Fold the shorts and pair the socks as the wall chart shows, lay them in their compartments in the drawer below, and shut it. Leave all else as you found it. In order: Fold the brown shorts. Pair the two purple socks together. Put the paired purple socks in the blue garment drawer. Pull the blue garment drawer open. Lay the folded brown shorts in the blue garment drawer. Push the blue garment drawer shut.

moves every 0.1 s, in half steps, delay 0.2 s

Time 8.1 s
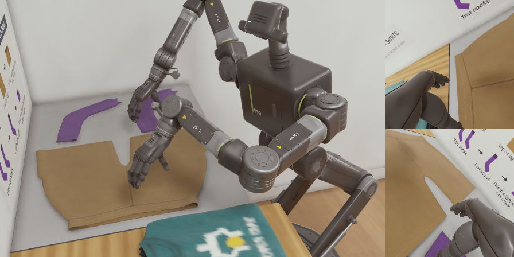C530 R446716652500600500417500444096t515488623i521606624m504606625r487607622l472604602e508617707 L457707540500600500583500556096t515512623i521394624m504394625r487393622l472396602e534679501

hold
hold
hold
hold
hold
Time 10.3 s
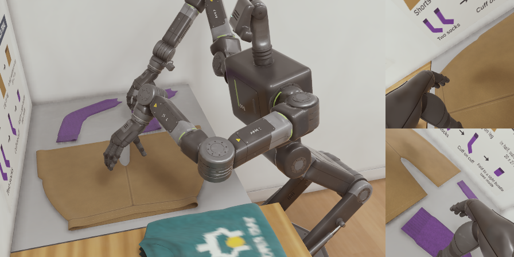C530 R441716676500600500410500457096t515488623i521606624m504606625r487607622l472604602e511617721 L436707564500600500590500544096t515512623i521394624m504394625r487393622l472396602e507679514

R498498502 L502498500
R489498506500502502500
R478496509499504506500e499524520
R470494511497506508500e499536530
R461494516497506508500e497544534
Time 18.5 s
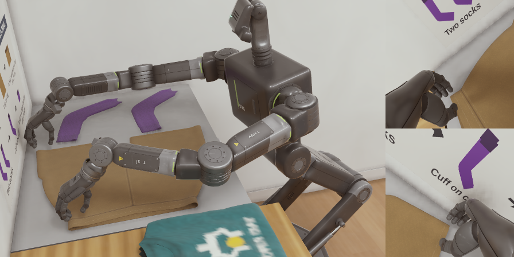C530 R350724621500600500403500478042t515519624i521576625m504576625r488578622l473579609e443681665 L404724522500600500597500522033t515474623i521425625m504426625r488423622l472421609e506683516

Lt503477491 E509447
Lt501489495i500506498m500504499
Lt500498499
hold
Lm500499500
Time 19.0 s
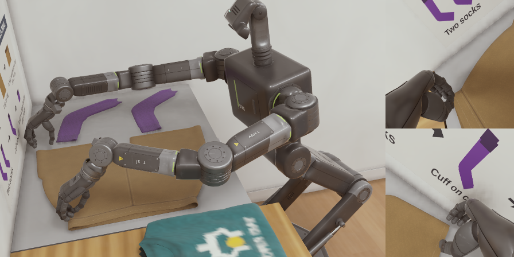C530 R350724621500600500403500478043t515518624i521576625m504576625r488578622l473579609e443681665 L404724522500600500597500522000t517450616i521441622m504434623r488423622l472421609e506683516

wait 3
Lt498526508i500489503m500496502r500507500l500506500
Lt498532508i500484503m500491502r500501500l500501500
Lt498529507i500484503m500491502r500499500l500499500
hold
hold
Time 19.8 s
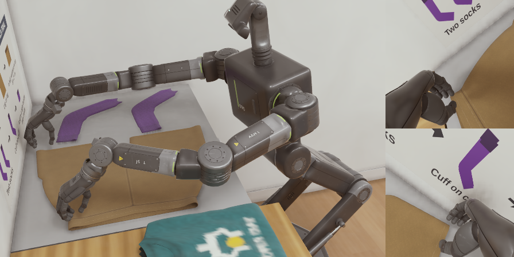C530 R350724621500600500403500478043t515518624i521576625m504576625r488578622l473579609e443681665 L404724522500600500597500522031t515474623i521429625m504428625r488426622l472424609e506683516

R504504501 L502506500t500501500
R502512498 L500514502
R502518498 L500520502
R504518499 L500522502
R506518501 L502522502
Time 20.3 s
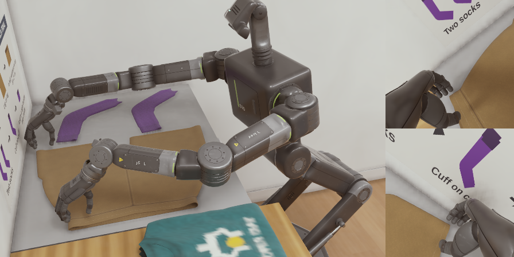C530 R350726621500600500403500478043t515518624i521576625m504576625r488578622l473579609e443683664 L403726522500600500597500522044t515483624i521424626m504424625r488423622l472422609e506684517

R504514501 L502516502
R504506499 L502508500
R504500499
hold
hold
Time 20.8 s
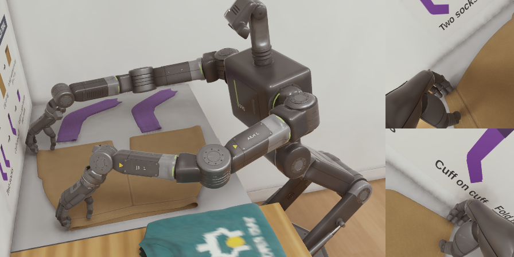C530 R350731621500600500403500478043t515518624i521576625m504576625r488578622l473579609e443684664 L403731523500600500597500522044t515483624i521424626m504424625r488423622l472422609e505686518

hold
R504500499 L504500499
R504502499 L504502499
R504504499 L502504498
R504504501 L502506498
R504504501 L504506501
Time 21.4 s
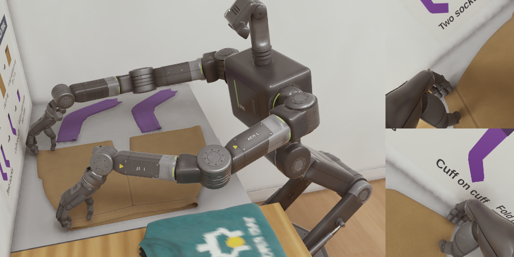C530 R350732621500600500402500478043t515518624i521576625m504576625r488578622l473579609e443685664 L403731522500600500597500522044t515483624i521424626m504424625r488423622l472422609e505687518

R504502499 L504504501
R502502498 L502504500
R502502498 L502504500
R504504499 L504504499
R504504499 L504506499
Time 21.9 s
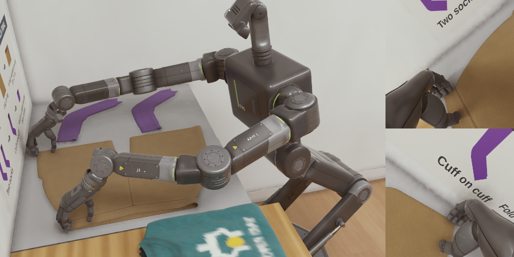C530 R350733621500600500403500478044t515518624i521576625m504576625r488578622l473579609e444686663 L403733522500600500597500522044t515483624i521424626m504424625r488423622l472422609e505687518

R504506501
Rm500501501
Rt501499501 Lt501501500
L502506500
Li501501499
Lm501499500
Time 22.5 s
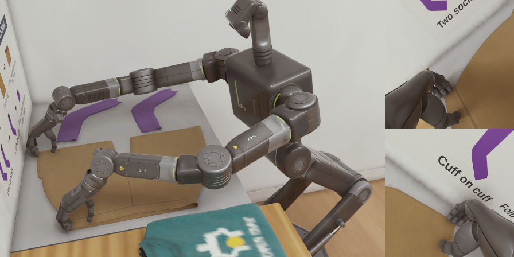C530 R350733621500600500403500478043t515518625i521576625m504576625r488578622l473579609e444686663 L403733522500600500597500522044t515483624i521424625m504424625r488423622l472422609e505688519

Rt501500500r500497500l500497500 Lt501499501i500502500m500501501r500502500l500501500
Rt501506499i500497500m500498500r500493500l500494500 L504506499t501492500i500504500m500502500r500506500l500506500
R506506501t501512498i500494499m500497499l500494500 L506506499t502482497i499509499m500505499
Rt502522495i500489498m500494498 L506506499t503468491i499516497m500509498r500505500l500505500
R506504501t503530491i500484497m500491498r500497500l500497500 L506506499t503467489i499517496m500510498r500504500l500504500
R506504501t503527490i500485496m500491498r500497500l500497500 Lt502480493m500508499r500505500l500505500
R507502504t501515494i500489497m500493499r500495500l500495500 L508502500t500497500i500506499m500505500r500507500l500507500
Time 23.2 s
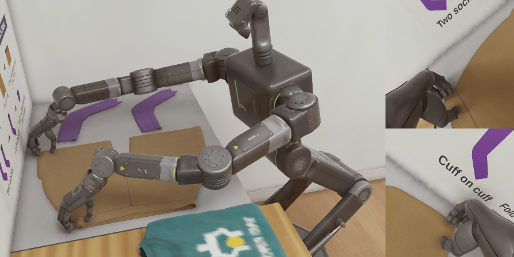C530 R350734621500600500403500478023t516532622i521568624m504571624r488571622l472573609e444686664 L403734523500600500597500522013t517461620i521436623m504431624r488429622l472428609e506688518

R509502504t499501501i500495500m500496501r500494500l500494500 Lt499504502i500503500m500503500r500506500
Rt499496503i500498500m500499501r500495500l500495500 L508504500t499505503m500502501l501504500
R508504502t499493504i500499501m500499502r500495500l500496500 L508506500t499507503i500500501m500500501r500501500l500501500
R508506502t499493503l500497500 L508506500500500498500t499509503i500498501m500499501r500498500l500498500
R508506502t499493503i500501501m500501501r500499500l500499500 L508506500t499511503i501496502m500498501r500497500l500497500
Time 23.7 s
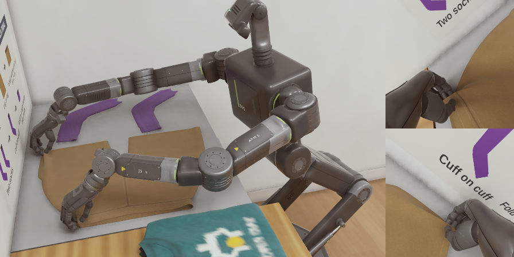C530 R351734621500600500403500478001t517545619i521560623m504563623r488563622l472565609e444687666 L404734523499600500597501522007t516459621i520439623m504437624r488437622l472435609e507688517

R508506502t498487504i500503501m500502501r500503500l500502500 L508508500t499508502i501499501m500500501r500499500l500499500
R508508502t498486505i500504502m500502502 L508508500t500500501r500504500l500504500
R508508502t498489504i500502502m500500502r499500500l501500500 L508508500t501490498i500504499m500503500
R508508502t499496502i500501501m500501501r500496500l500496500 L508508500t502479493i499510497m500505498
R509510504t501508498i500494498m500498499r500494500l500494500 L508508500t503470486i499517494m500509497r500502500l500502500
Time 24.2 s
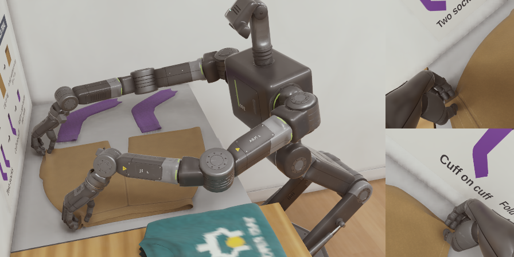C530 R352734621499600500403499478008t516539622i521562625m504562625r488564622l472566609e444687667 L405733523499600500597501522015t516466623i521437625m504436625r488438622l472436609e507689516

R509508504t502517494i500489496m500495498r500495500 L508508500t503475487i499516494m500508497r500502500l500502500
Rt502520491i500487495m500493498 L508506500t504474485i499518493m501509497
R506506501t503523487i499485494m500493497l500499500 L508508500t504472483i499520492m501510496r500502500l500502500
R508506502t503527484i499482492m500492497r500499500l500499500 L509508498t505471482i500522491m501511496r500502500
R510506502t504529482i499480491m500491496r500499500l500498500 L511508498t505470481l500502500
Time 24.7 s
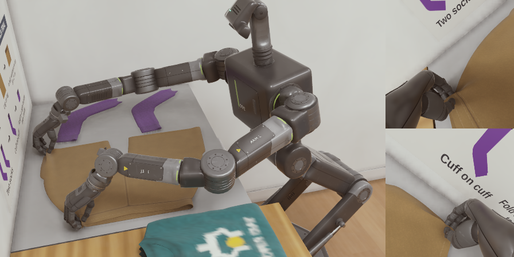C530 R353734622499600500403499478000t517545621i521558624m504559624r487557622l472560609e444688669 L406733523499600500598501522000t516454620i520439624m504439624r488441622l472439609e508689515

Rt504530481i499479491r500498500 L510508500t504469480i498523490m500512495r500502500
R508506502t504530480i497478490m501490496 L508506502t503472482i491520491m500510496r500502500l500502500
Rr500498500l500498500 Li492521491r500502500l500502500
L507508495i497523490
R506506501t504528481i495478490 Li500524490r500501500
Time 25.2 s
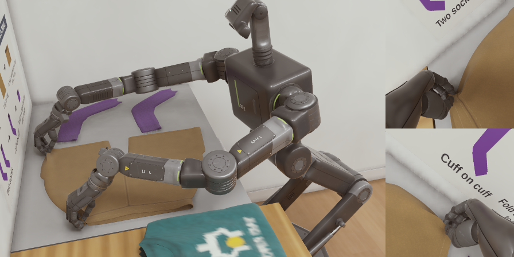C530 R354734622499600499403499478000t517550619i525558624m504555623r487555622l472557609e444688670 L407733524499600500598501522000t514449619i521440625m503442624r488444622l472442609e509689514

Rm500492497r500499500 Lt508473482i500525489m502511495r500501500l500501500
R504508503t505528481i496477490 Lm501512495
R504508503 Lr500501500
Rt506529481m501492497r500499500l501499500 Lt506472482
Ri498476489 Lm501512495l501501500
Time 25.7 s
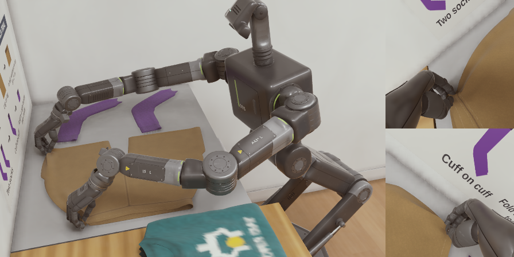C530 R354734622499600499403499478000t515550619i521558625m504555623r487554622l472556609e444688670 L407733524499600500597501522000t514450619i523441625m504441624r488446622l472444609e509689514

Rm501491496 Lt507472481
Rt506530480r500499500l500499500 Li497525489r500501500
Lt507472481
R504506501 L504508499m501513495
R510494502 L506502499t507471480m501513494l500501500
R514480503i496475489 L508494500498500498500i497525488
R518464504 L512484502r500501500
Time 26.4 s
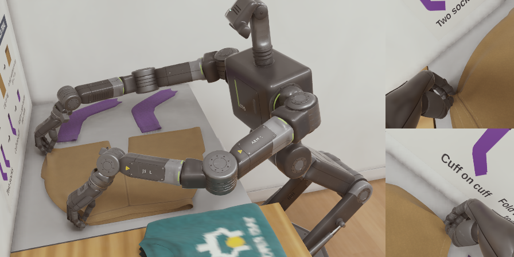C530 R355733622500600500402500478000t516550620i523558625m504555623r487552622l473554609e445688671 L407733524499600500597501522000t514450619i522441625m503442625r488447622l473445609e509689514

R522452505i496475488 L516476503i497526488
R526448503t505531479i496475488m501490496r500499500l500499500 L516472503
R528448504500500498500 L516472503t507470480
R530448504m501490495 L516472503m502513494
R531448507500500500500 L518472504
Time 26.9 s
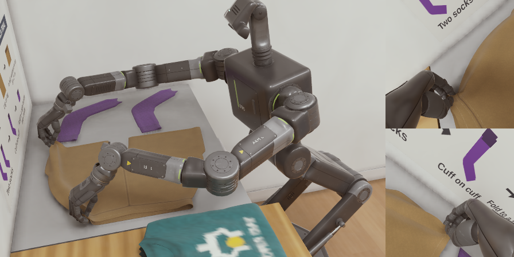C530 R360722623500600500402500478000t516550620i522558626m504554624r487552622l472554609e445685678 L410728525500600499597500522000t514450619i522441626m503442625r488448622l473446609e511688511

R537446508499500504500 L522470505500500502500
R543444509 L526468503499500504500
R549442510499498504500 L528468504499500506500
R551442509499498506500e510480539 L530470504499500506500
R553444511499500506500 L531470507499500504500
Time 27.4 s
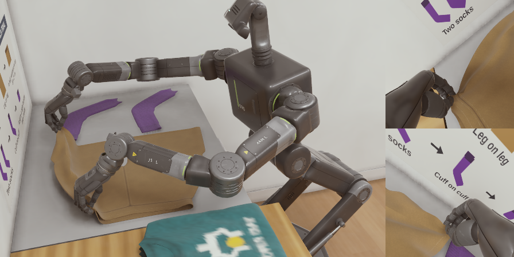C530 R370708625497600500403497478000t516550620i522558626m504554624r487551622l472553609e447682687 L415720526497600499597503522000t514450620i522441626m504442625r488448622l473446609e514686506

R555446512499500504500 L531470507499500504500
R555450512499500504500 L532474505499500506500
R557454512499500504500 L531476507499500506500
R557458512499500504500 L532478505499500504500
R557460512499500506500 L531478507499500506500e521494480
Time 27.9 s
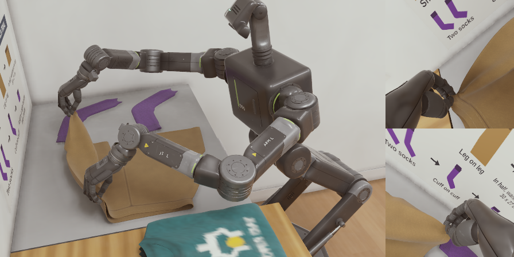C530 R383695629492600499403492478000t516550620i522558626m504554624r487551622l472553609e451678697 L423713527492600497597508522000t514450620i522441626m504442625r488448622l473446609e520685501

R555464512499500506500 L531480507499500506500e523494480
R553466511499500506500 L532482505499502506500
R553466511499500506500 L529482506499502506500
R553472511499500504500 L529486506499500506500
R549476508499498504500 L527486506
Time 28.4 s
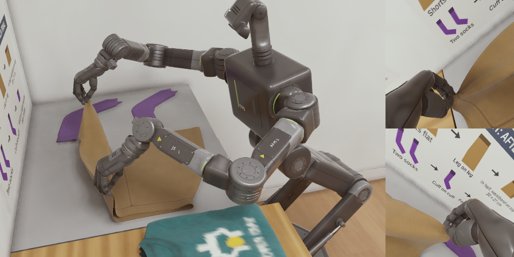C530 R397686632486599497403486478000t516550620i522558626m504554624r487551622l472553609e455676705 L430709529487599496597514522000t514450620i522441626m505442625r488448622l473446609e526684496

R547478508499498504500 L526486503501500504500
R545480509499500504500 L526488503501500504500
R541482509499500504500e512488519 L526492503499500504500
R537486508499500504500 L522492505499500504500
R533488507 L518494504499500504500
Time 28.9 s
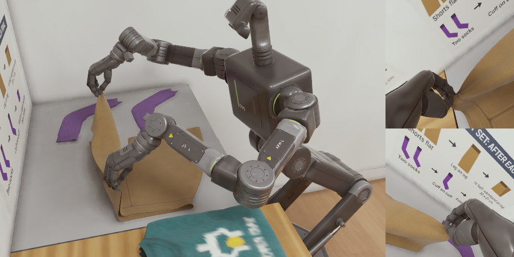C530 R409681634482598496404482478000t516550620i522558626m504554624r487551622l472553609e458674710 L436706531483598496596518522000t514450620i522441626m505442625r488448622l473446609e530685493

R522492505 L512494501
hold
hold
hold
L502498500
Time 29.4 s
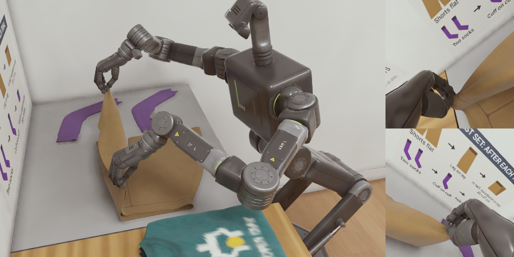C530 R413680635481598496404481478000t516550620i522558626m504554624r487551622l472553609e459673712 L439705531481598495596520522000t514450620i522441626m505442625r488448622l473446609e532685492

hold
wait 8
R500496498 L502498498
R499496496 L501498496 B498500499
R497498493 L499498494 B497500498
R497496493500498502500 L497496493 B496501498
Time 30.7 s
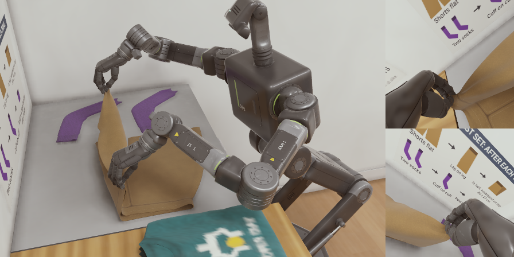C530 R413680635481598496404481478000t516550620i522558626m504554624r487551622l472553609e459673712 L438705531481598495596520522000t514450620i522441626m505442625r488448622l473446609e532685492

R493496492 L495496493500498502500 B495501498
R490498490 L494498491 B494501497
R488498489 L494498491 B493501497
R486498487500498500500 L492498488500498500500 B492501496
R485496485 L493496486 B491501496
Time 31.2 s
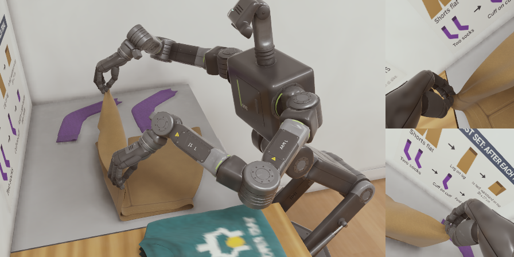C530 R413680635481598496404480478000t516550620i522558626m504554624r487551622l472553609e461673712 L438705531480598495596520522000t514450620i522441626m505442625r488448622l473446609e533685494

R483496484 L491496486 B490502495
R483496482500498502500 L489498484500498500500 B490502495
R481496480 L487498481 B489502495
R477498480500498500500 L485496483500498502500 B488502495
R475498479500496500500 L485498481500496502500 B487502494
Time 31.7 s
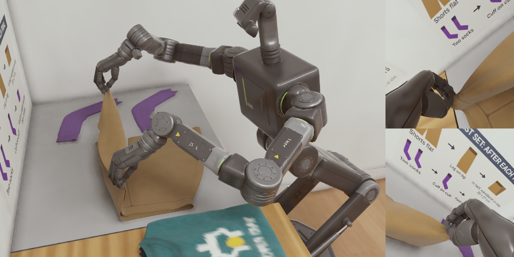C530 R413680635480598496404480478000t516550620i522558626m504554624r487551622l472553609e465674710 L438705531481598495596520522000t514450620i522441626m505442625r488448622l473446609e535685496

R476496477 L485498479e493492503 B486502493
R475496478498498502500 L483496479500498500500 B486502493
R473496477500498502500 L483496479500498500500 B485503493
R470498475500496502500 L481498479500496500500 B484503492
R472496473 L483498477 B484503492
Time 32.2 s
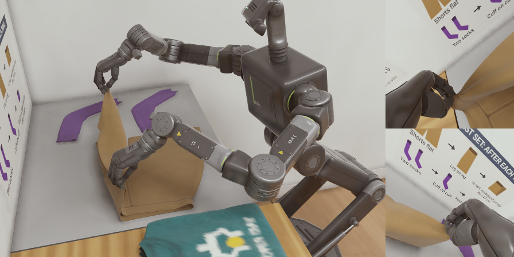C530 R413680635481598496404480478000t516550620i522558626m504554624r487551622l472553609e471674708 L438705531481598495596520522000t514450620i522441626m505442625r488448622l473446609e538684500

R472496474500498500500 L481496477500496502500 B484502492
R469496473500498500500 L481498475 B484502492
R467498473500496502500 L481498475500496500500 B483503492
R467498473500496502500e486492468 L479498475 B483503492
R469496472500496502500 L481496475500496502500 B483503492
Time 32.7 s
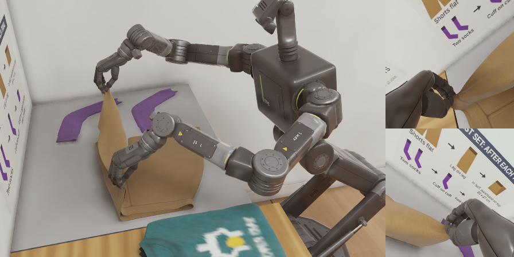C530 R413680635481598496404480478000t516550620i522558626m504554624r487551622l472553609e478674705 L438705531481598495596520522000t514450620i522441626m505442625r488448622l473446609e540683505

R469494472i497474487 L481496476 B483503492
R469498472500498500500 L479498475500496500500 B483503492
R469496473500496500500 L480498476 B483502492
R467498473 L480498476500496500500 B483503492
R470496475500496502500 L482496476498496502500 B484503492
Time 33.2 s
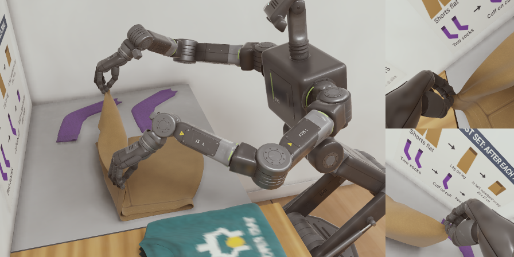C530 R413680635481598496404481478000t516550620i523558626m504554624r487551622l472553609e486672701 L439705531481598496596519522000t514450620i522441626m505442625r488448622l473446609e543682511

R470496473 L480496476 B484503492
R470496473500498502500 L480498476500496500500 B484502492
R472496476500498502500 L482496479 B484502493
R473498478498496502500 L483496479500498502500 B485502493
R473498478 L485496479500498502500 B485503493
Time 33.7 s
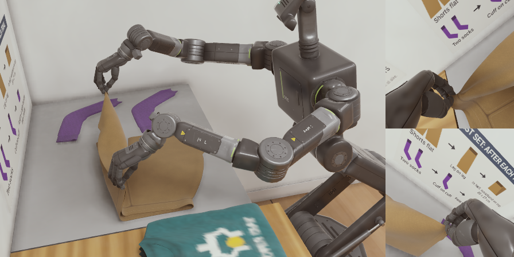C530 R413680635481598496404480478000t516550620i523558626m504554624r487551622l472553609e492671697 L438705531481598495596519522000t514450620i522441626m505442625r488448622l473446609e545681516

R475496478500498500500 L485496481500496502500 B486503493
R477496477 L485498481 B487502493
R477496479500498502500 L485498481498498500500 B488502494
R477498483500498502500 L487498483498498500500 B488502495
R481498483500498502500 L488496488500498500500 B489502495
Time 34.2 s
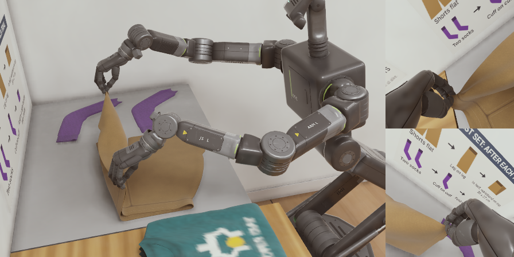C530 R413680635481598496404480478000t516550620i523558626m504554624r487551622l472553609e501669691 L439705531481598495596520522000t514450620i522441626m505442625r488448622l473446609e547680523

R485496483500498502500 L491496486 B490501495
R484496487500498500500 L490496488500498502500 B491501495
R486496490500498500500 L492498490 B492501496
R488496490 L492496490500498500500 B493501497
R490498490 L494498490 B493501497
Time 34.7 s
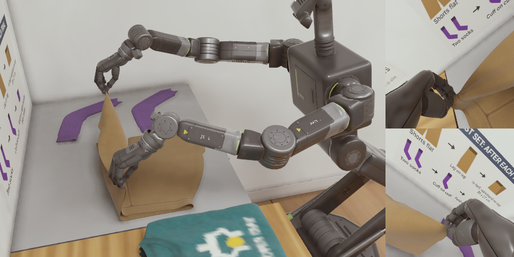C530 R413680636481598496404480478000t516550620i523558626m504554624r487551622l472553609e506666685 L439705532480598495596520521000t514450620i522441626m505442625r488448622l473446609e549678527

R492498492 L496496494 B494501497
R496496494500498502500 L498496496500498502500 B496501498
R498496494 L500496496 B497501499
L500500496
hold
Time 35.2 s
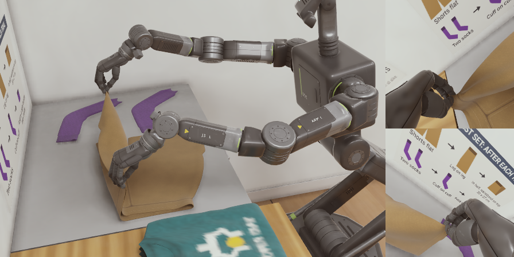C530 R414680636480598496405480478000t516550620i523558626m504554624r487551622l472553609e510664682 L439705531480598495595520522000t514450620i522441626m505442625r488448622l473446609e549677530

R502496502 L502496500
hold
hold
hold
L504496500
hold
